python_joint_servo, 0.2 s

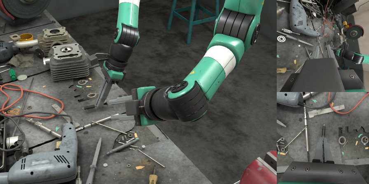R joints -42 -20 84 155 56 78, 181 -154 28, 36 -16 -92, -40 -92 0, 2. L joints 12 7 78 -125 95 149, 299 59 193, 2 -83 -56, -35 -53 77, 26. Torso joints 485. Base. Camera 714 539 721, -57 -56 -60, -70 71 1
right.servo_j([-0.731, -0.346, 1.461, 2.700, 0.985, 1.362])
right.gripper.move(0.002)
left.servo_j([0.203, 0.116, 1.365, -2.183, 1.664, 2.593])
left.gripper.move(0.026)
torso.move(0.485)
base.move(0.000, 0.000, 0.000)

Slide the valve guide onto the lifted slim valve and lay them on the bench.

right.servo_j([-0.684, -0.321, 1.402, 2.728, 0.941, 1.315])
right.gripper.move(0.000)
left.servo_j([0.203, 0.117, 1.364, -2.183, 1.664, 2.592])
